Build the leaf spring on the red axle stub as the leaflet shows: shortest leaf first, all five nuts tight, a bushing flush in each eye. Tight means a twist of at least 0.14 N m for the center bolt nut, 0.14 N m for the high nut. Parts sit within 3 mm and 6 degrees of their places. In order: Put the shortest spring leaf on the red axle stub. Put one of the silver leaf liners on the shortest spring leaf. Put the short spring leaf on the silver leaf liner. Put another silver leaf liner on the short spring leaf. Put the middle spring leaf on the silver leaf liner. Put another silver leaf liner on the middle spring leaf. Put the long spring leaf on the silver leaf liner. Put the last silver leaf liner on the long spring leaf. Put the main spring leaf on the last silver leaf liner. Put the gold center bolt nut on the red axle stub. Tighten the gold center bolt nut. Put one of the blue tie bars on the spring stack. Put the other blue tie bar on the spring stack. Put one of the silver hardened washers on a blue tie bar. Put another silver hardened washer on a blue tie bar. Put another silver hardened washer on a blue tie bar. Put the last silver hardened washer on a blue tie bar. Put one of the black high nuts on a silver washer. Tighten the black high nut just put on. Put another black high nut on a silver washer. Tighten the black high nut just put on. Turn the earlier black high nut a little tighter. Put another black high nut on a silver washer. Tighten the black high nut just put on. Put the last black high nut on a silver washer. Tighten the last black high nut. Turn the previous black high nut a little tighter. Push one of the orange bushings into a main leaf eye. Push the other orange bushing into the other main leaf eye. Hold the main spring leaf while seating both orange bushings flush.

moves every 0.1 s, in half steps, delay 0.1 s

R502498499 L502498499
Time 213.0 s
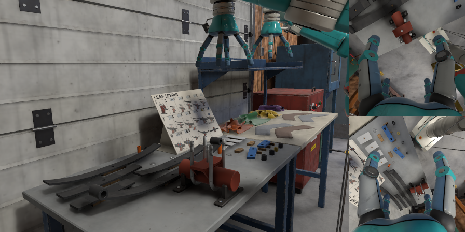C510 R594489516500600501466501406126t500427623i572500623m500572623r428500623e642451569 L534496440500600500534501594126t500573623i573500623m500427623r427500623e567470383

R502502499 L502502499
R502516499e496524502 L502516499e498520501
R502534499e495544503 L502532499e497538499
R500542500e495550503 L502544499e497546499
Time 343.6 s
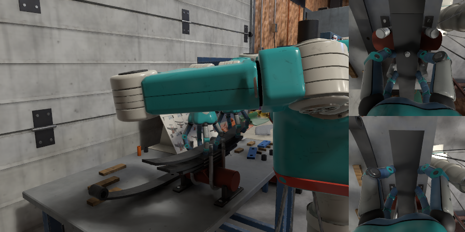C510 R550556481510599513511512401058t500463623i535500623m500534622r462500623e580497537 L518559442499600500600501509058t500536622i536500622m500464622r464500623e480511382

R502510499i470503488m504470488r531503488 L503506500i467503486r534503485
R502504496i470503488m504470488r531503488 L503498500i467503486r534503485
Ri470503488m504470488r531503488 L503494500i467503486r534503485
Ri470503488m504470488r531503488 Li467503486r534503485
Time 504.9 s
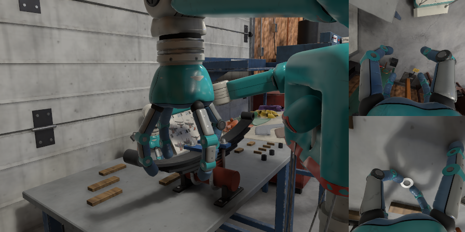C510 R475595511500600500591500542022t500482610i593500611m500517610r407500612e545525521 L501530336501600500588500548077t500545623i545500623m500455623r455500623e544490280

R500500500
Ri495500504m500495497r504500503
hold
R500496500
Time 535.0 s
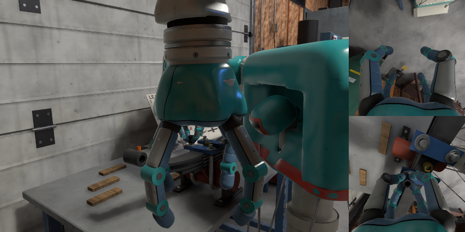C510 R510551446499600501544501410014t500487623i515500622m500514623r487500622e499497517 L504530311501600500571500570077t500545623i545500623m500455623r455500623e561489269

Rm502476485
R500492500m502476485
R500490500m502476485
Rm502476485
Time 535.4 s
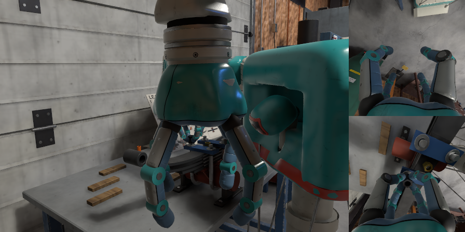C510 R510551446499600501544501410014t500487623i515500622m500514623r487500622e499497517 L504530311501600500571500570077t500545623i545500623m500455623r455500623e561489269

Rm502476484
Rm502476485
Rm502476485
Rm502476485
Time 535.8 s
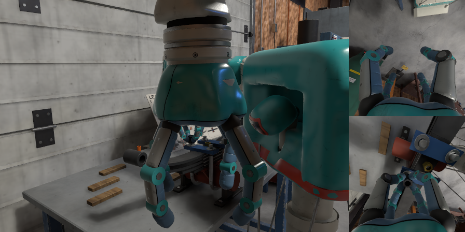C510 R510551446499600501544501410014t500487623i515500622m500514623r487500622e499497517 L504530311501600500571500570077t500545623i545500623m500455623r455500623e561489269

Rm502476485
R502498500m502476485
Rm502476485
Rm502476485
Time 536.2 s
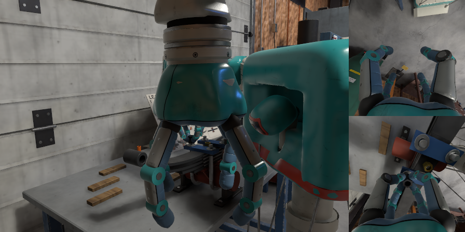C510 R510551446499600501544501410014t500487623i515500622m500514623r487500622e499497517 L504530311501600500571500570077t500545623i545500623m500455623r455500623e561489269

Rm502476484
Rt500514492i480500489m502479488r518500490
R500494500500496500500t500506497i491500496m501491496r508500496
R500490500500488500500t500499500i501500500m500501500r499500500
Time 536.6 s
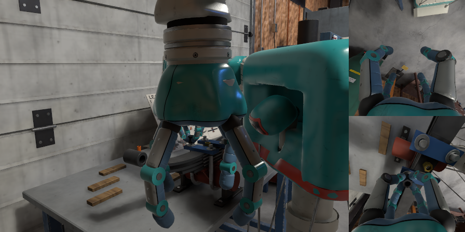C510 R510551446499600501544501410014t500487623i515500622m500514623r487500622e499497517 L504530311501600500571500570077t500545623i545500623m500455623r455500623e561489269

R500490500500472500500t500498500i502500500m500502500r498500500
R502492502500454500500t500497500i503500500m500502500r497500500
R504496502500428500500t500497499i503500499m500503499r496500499
R504498502500402500500t500495500i504500500m500504499r494500500
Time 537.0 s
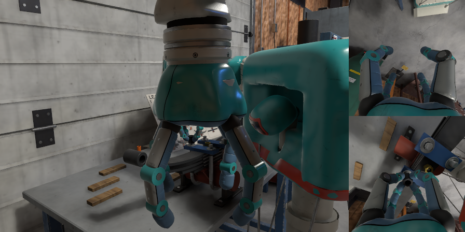C510 R510550446499600501562501422020t500484623i518500623m500518624r485500623e499497517 L504530311501600500571500570077t500545623i545500623m500455623r455500623e561489269

R504498500500390500500t500495500m500504499
R502498500500386500500m500503500
R502498500500386500500
R502496500500386500500e500500500
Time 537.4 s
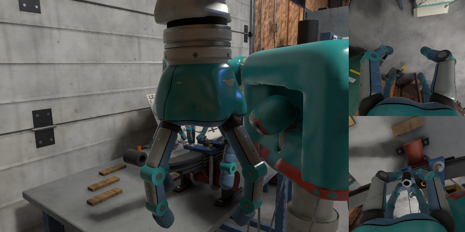C510 R510550446500600501599501489029t500479623i521500623m500522623r479500623e499500517 L504530311501600500571500570077t500545623i545500623m500455623r455500623e561489269

R502496500500386500500
R502498500500386500500 L502498500
R502498500500386500500
R500498500500386500500
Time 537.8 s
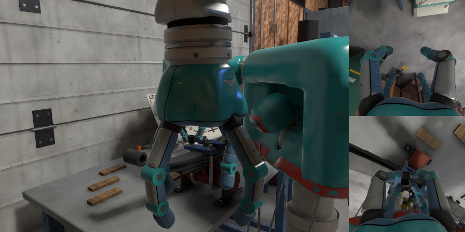C510 R510550446500600501572500569030t500478623i521500623m500522623r479500623e499501517 L504530311501600500571500570077t500545623i545500623m500455623r455500623e561489269

R502498500500388500500
R502496500500388500500
R502496500500386500500
R500498500500386500500
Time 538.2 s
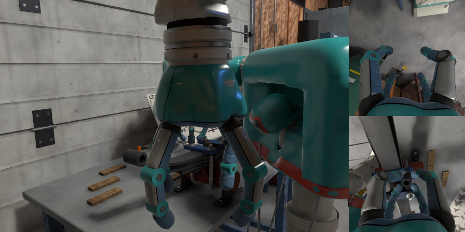C510 R510550446500600501495499600030t500478623i521500623m500522623r479500623e499503517 L504530311501600500571500570077t500545623i545500623m500455623r455500623e561489269

R500498500500386500500
R502496500500386500500
R502496500500386500500
R502498500500386500500
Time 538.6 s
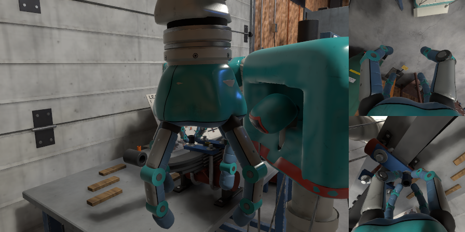C510 R510550446499600501420499560030t500478623i521500623m500522623r479500623e499505517 L504530311501600500571500570077t500545623i545500623m500455623r455500623e561489269

R502498502500388500500
R502498502500388500500
R502498500500386500500
R502496500500386500500
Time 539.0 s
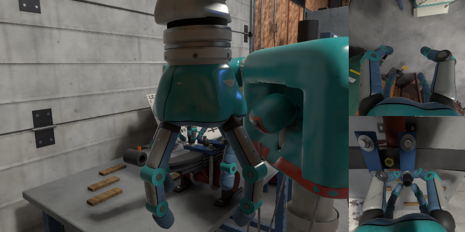C510 R510551446499600501402499478030t500478623i521500623m500522623r479500623e499506517 L504530311501600500571500570077t500545623i545500623m500455623r455500623e561489269

R500496500500386500500
R500498500502388500500
R502498500502386500500e496500498
R502498500500390500500
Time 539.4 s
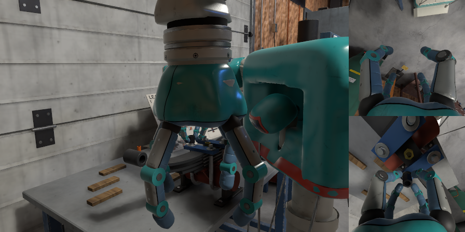C510 R510551446499600501453500412030t500478623i521500623m500522623r479500623e499508516 L504530311501600500571500570077t500545623i545500623m500455623r455500623e561489269

R502496500500426500500
R500494500500470500500
hold
R502498500
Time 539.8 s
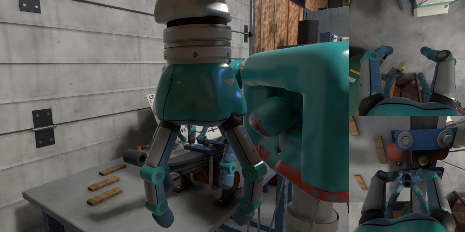C510 R510551446500600501507501400030t500478623i521500623m500522623r479500623e499508516 L504530311500600500571500570077t500545623i545500623m500455623r455500623e561490269

Rt500502500i498500500m500498500r501500500
Rt500505500i496500500m500496500r504500500
R502496500500504502500i495500500
R502496500500514502500t500505500i495500500m500496500r504500500
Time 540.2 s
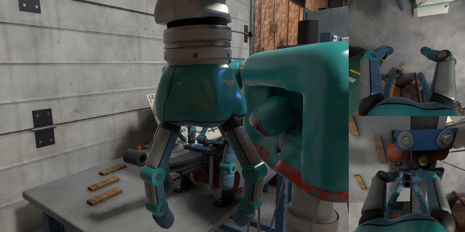C510 R510551446500600501507501400027t500480623i520500623m500520623r480500623e499508516 L504530311501600500571500570077t500545623i545500623m500455623r455500623e561490269

R500496500500524500500t500505500i495500500m500496500r504500500
R500496500500556500500t500505500i495500500m500496500r504500500
R500496500500594500500t500501500i499500500m500496500r504500500
R502498500498612500500t500499499i500500499m500500499r504500500
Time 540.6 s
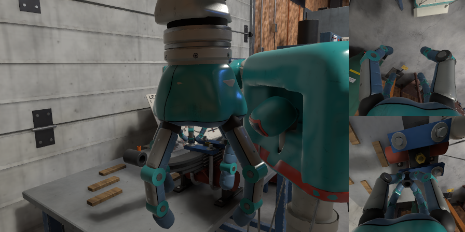C510 R510551446499600501473501404018t500485624i516500624m500517623r485500623e499508516 L504530311501600500571500570077t500545623i545500623m500455623r455500623e561490269

R500498500498616500500t500504498i494500497m500495498r503500498
R502498500500616500500t500512494i484500492m500487493r512500493e500490502
R502496500500616500500t500517491i476500487m500478488r519500488
R500496500500616500500t500518490i474500485m500476486r521500487
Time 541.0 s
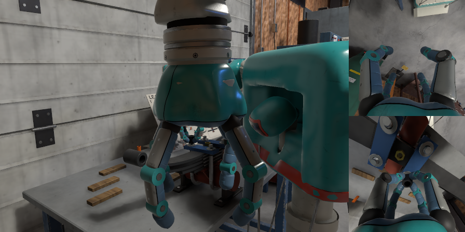C510 R510551446499600501414500450017t500486623i515500623m500516623r487500622e499507517 L504530311501600500571500570077t500545623i545500623m500455623r455500623e561490269

R500496500500616500500t500517491i477500486m500479487r519500488
R500496500500616500500i476500485m500479487r519500488
R500496500500616502500t500517490m500478486r520500487
R500496500500616502500i475500485
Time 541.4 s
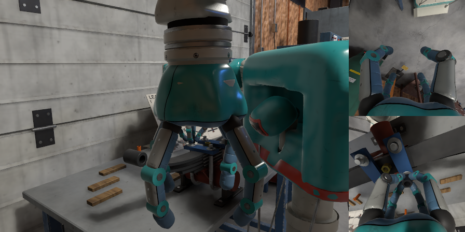C510 R511551446500600501406499535015t500486623i514500623m500515622r487500622e499506517 L504530311501600500571500570077t500545623i545500623m500455623r455500623e561490269

R500496500500616500500e500490502
R500496502500616500500
R500496502500616500500
R500496502500618502500
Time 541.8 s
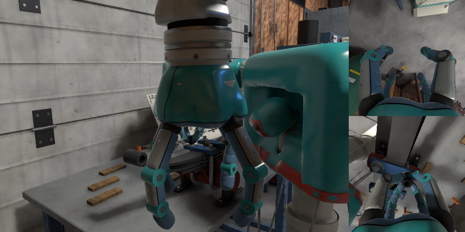C510 R511551446500600501467499595015t500486623i514500623m500515622r487500622e499504517 L504531311501600500571500570077t500545623i545500623m500455623r455500623e561490269

R500496502500618502500
R500496502500616500500
R500496504500616500500
R500496504500616500500
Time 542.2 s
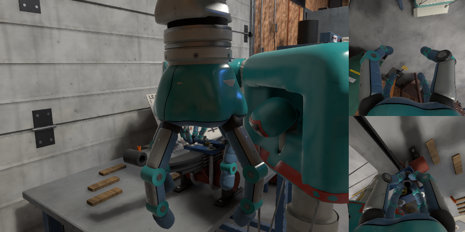C510 R511551446499600500562500578015t500486623i514500623m500515622r487500622e499503517 L504530311501600500571500570077t500545623i545500623m500455623r455500623e561490269

R500496504500616500500e504486502
R500496504500616500500
R502496502500616500500
R502496502500618498500
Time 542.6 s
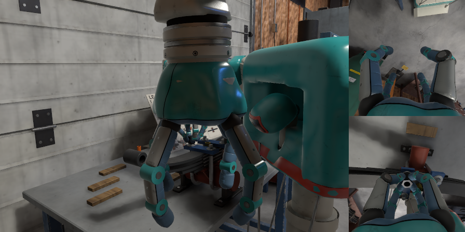C510 R510551446499600500600501501015t500486623i514500623m500515622r487500622e499501517 L504530311501600500571500570077t500545623i545500623m500455623r455500623e561488269

R502496502500616498500
R502496502500616500500i476499485m501478487r521499487e500486502
R502496502500614500500
R502494502500578500500
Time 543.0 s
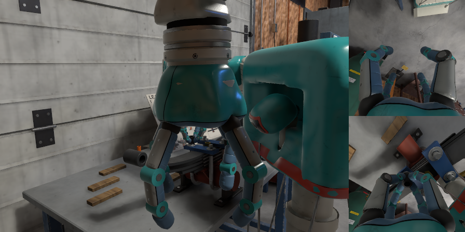C510 R510551446499600500572501431015t500487623i514500623m500515622r487500622e499500517 L504531311501600500571500570077t500545623i545500623m500455623r455500623e561489269

R502496502500530500500i476499485m501478487r521499487
Rt500518490i476499485m501478487r521499487
Rt500517490i476499485m501478487r521499487
Rt500515492i479499488m501481489r518499489
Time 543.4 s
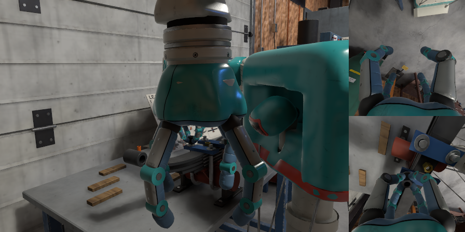C510 R510551446499600501544501410015t500487623i514500623m500515622r487500622e499499517 L504530311500600500571500570077t500545623i545500623m500455623r455500623e561490269

R502496502500496500500t500506497i491499496m500491496r508499496
R502496502500488500500t500499500i501500500m500501500r499500500
R502496500500472500500t500498500i502500500m500502500r498500500
R502496500500454500500t500497500i503500500m500503500r497500500
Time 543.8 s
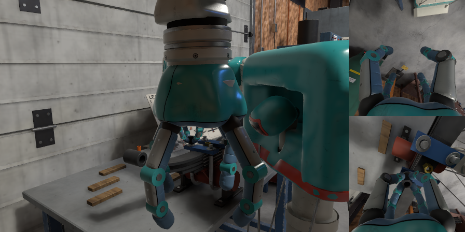C510 R510551446499600501550501414018t500485623i515500624m500517623r485500623e499499517 L504530311501600500571500570077t500545623i545500623m500455623r455500623e561490269

R502496500500426500500t500496500i503500500m500503500r497500500
R502496500500400500500t500495500i506500499m500504500r494500500
R502498500500390500500t500496500i504500499r494500500
R502498500500388500500i503500500r497500500
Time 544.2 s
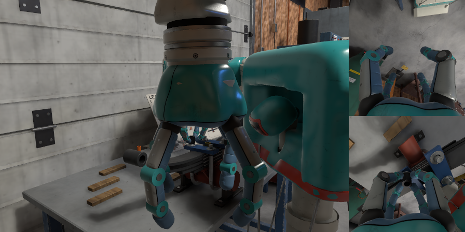C510 R510551446500600501591501459026t500480623i520500623m500520623r481500623e499500517 L504530311501600500571500570077t500545623i545500623m500455623r455500623e561490269

R502496500500386500500
R502496500500386502500t500499500e500500498
R502496500500388502500
R500496500500386500500
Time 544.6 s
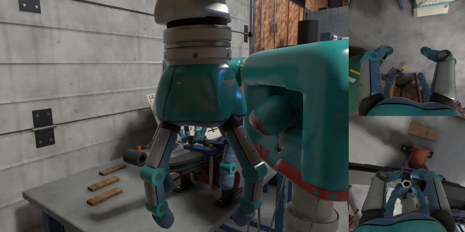C510 R511551446499600501586501552029t500478623i522500623m500521623r478500623e499502517 L504530311501600500571500570077t500545623i545500623m500455623r455500623e561489269

R500498500500386500500
R502498500500386500500
R502496500500386500500
R502496500500386500500
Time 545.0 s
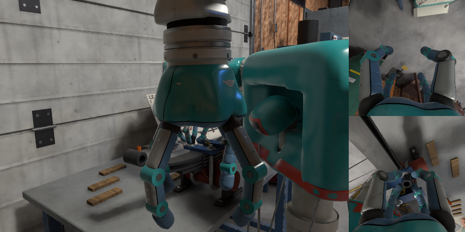C510 R510551446499600501526499597030t500478623i522500623m500521623r478500623e499503517 L504530311501600500571500570077t500545623i545500623m500455623r455500623e561489269

R502496500500386500500e500500500
R502496500500386500500
R500496500500386500500
R500498500500386500500
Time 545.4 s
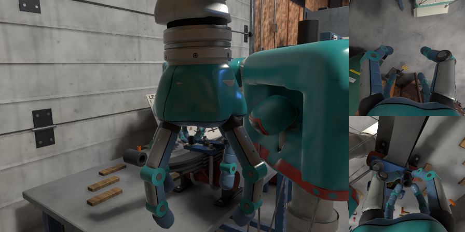C510 R511551446500600501443499582030t500478623i522500623m500521623r478500623e499504517 L504530311501600500571500570077t500545623i545500623m500455623r455500623e561489269

R502498500500388500500
R502496500500386500500
R502496500500386500500
R502496502500386500500e500502500
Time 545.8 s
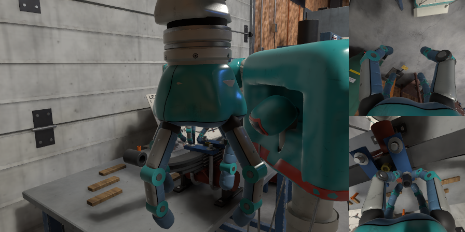C510 R510551446500600501400499510030t500478623i522500623m500521623r478500623e499506517 L504530311501600500571500570077t500545623i545500623m500455623r455500623e561489269

R502496502500386500500
R500496500500386500500
R500496500500388500500e500502498
R502498500500388502500
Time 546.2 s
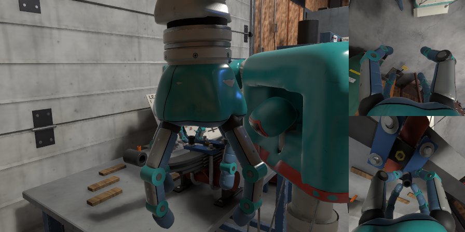C510 R510551446500600501428500430030t500478623i522500623m500521623r478500623e499507517 L504530311501600500571500570077t500545623i545500623m500455623r455500623e561490269

R502498500500388502500
R502498500502388500500
R502496500500426500500
R502496500500472500500
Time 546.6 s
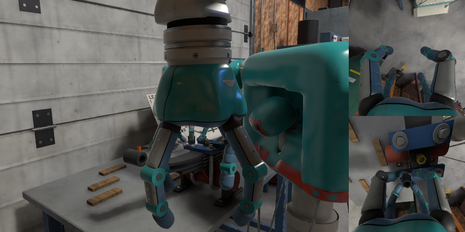C510 R510551446499600501505501400030t500478623i522500623m500521623r478500623e499509516 L504530311501600500571500570077t500545623i545500623m500455623r455500623e561490269

hold
hold
R500496500500502500500t500503500i497500500m500498501r501500501
R500496500500506500500t500505500i494500500m500496501r504500501
R502496500500514500500t500505500m500495500
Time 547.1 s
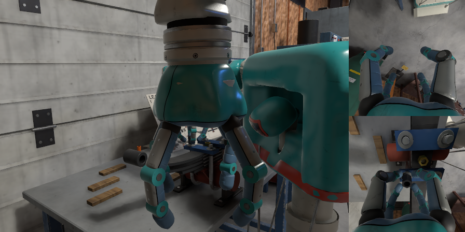C510 R510551446499600501506501400028t500480623i521500623m500521623r479500623e499509516 L504530311501600500571500570077t500545623i545500623m500455623r455500623e561490269

R502496500500528500500t500505500i494500500m500494500r506500500
R502498500500564500500t500505500i494500500m500494500r506500500e502488502
R502498500500600500500t500505500i498500500m500494500r506500500
R502498500500614502500t500501499i496500498m500497498r503500498
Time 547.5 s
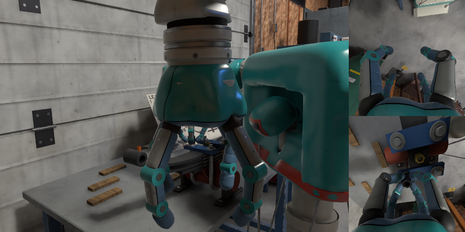C510 R510551446500600501480501402017t500485623i516500624m500516624r483500624e499507516 L504530311501600500571500570077t500545623i545500623m500455623r455500623e561489269

R500498500500616500500t500507496i486500493m500488494r512500494
R500498500498614500500t500513492i478500487m500480487r521500487
R500496502498616500500t500517490i474500483m500476484r525500484
R502496502500618500500
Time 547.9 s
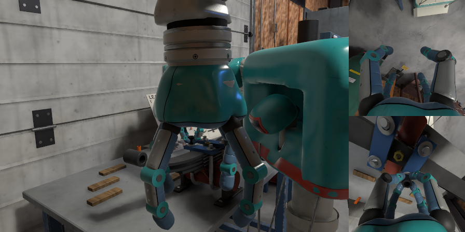C510 R510551446499600501412500452014t500486623i515500624m500514623r485500623e499507517 L504531311501600500571500570077t500545623i545500623m500455623r455500623e561489269

R502496500500616500500e500486500
R500494500500616500500
R500494502500616500500i475500484
R502494502500616500500t500513492i478500487m500480488r520500488
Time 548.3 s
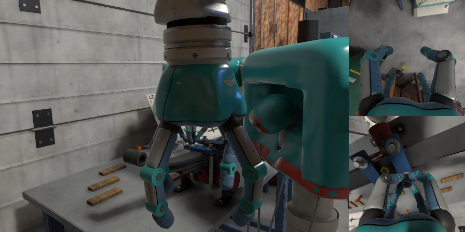C510 R510552446500600501408499538013t500487623i515500623m500513623r485500623e499505517 L504530311501600500571500570077t500545623i545500623m500455623r455500623e561489269

R502494500500616502500t500515491i476500485m500478486r522500486
R502494500500616500500t500516491i475500485m500477486r523500486
R502494500500616500500
R502494500500616500500t500513492i478500487m500481488r520500488e500486500
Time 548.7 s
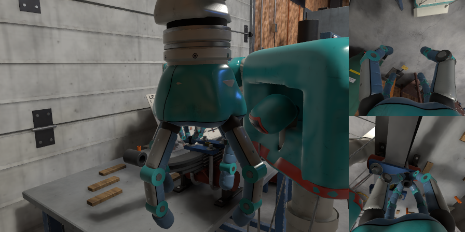C510 R510552446499600501471499596013t500487623i515500623m500513623r485500623e499505517 L504530311501600500571500570077t500545623i545500623m500455623r455500623e561489269

R502494500500616500500t500512494i480500489m500483490r518500490
R502494502500616500500t500513492i478500487m500480488r520500488
R502496502500618500500t500511495i481500490m501483491r517500491
R502496500500616500500t500513493i479500488m501481489r519500489
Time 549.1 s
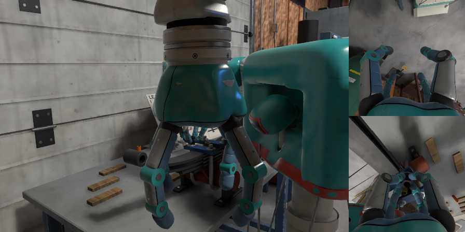C510 R510552446500600501556500583014t500487623i515500623m500514623r485500623e499503517 L504530311501600500571500570077t500545623i545500623m500455623r455500623e561489269

R502494500500616500500t500514492i477500486m501479487r522500487
R502494500500616500500t500516490i475500484m501477485r524500485
R502496500500616500500t500514492i477500486m501479487r522500487e500490500
R502494500500616500500t500516491i475500484m501477486r524500486
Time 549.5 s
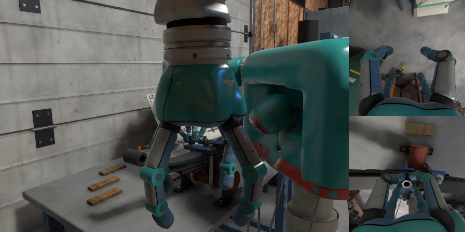C510 R510552446499600501600500509013t500487623i515500623m500514623r485500623e499502517 L504530311501600500571500570077t500545623i545500623m500455623r455500623e561489269

R502494500500618500500t500514492i477500486m501479487r521500487
R502496500500616500500t500515491i475500484m501477485r524500485
R502494500500608500500m501477485
R502494500500568500500m501477485
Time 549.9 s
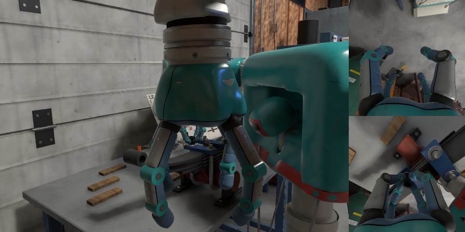C510 R510552446499600501570501428013t500487623i514500623m500514623r485500623e499501517 L504530311500600500571500570077t500545623i545500623m500455623r455500623e561490269

R502494500500524500500t500511494i481499490m501483491r517499491
Rm501483491
Rm501483491
Rt500508496i485500492m501487493r513500493
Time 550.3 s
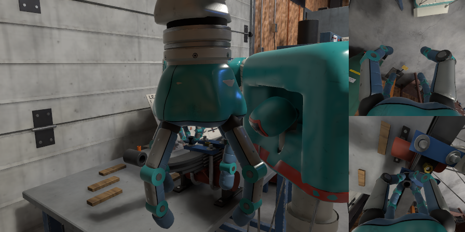C510 R510552446500600501545501411014t500487623i515500624m500514623r485500623e499500517 L504530311501600500571500570077t500545623i545500623m500455623r455500623e561490269

R502496500500494500500t500503499i495500498m500495498r505500498
R502496500500486500500t500499500i501500500m500501500r499500500
R502496500500470500500t500498500i502500500m500502500r498500500
R502496500500448500500t500497500i503500500m500503500r497500500
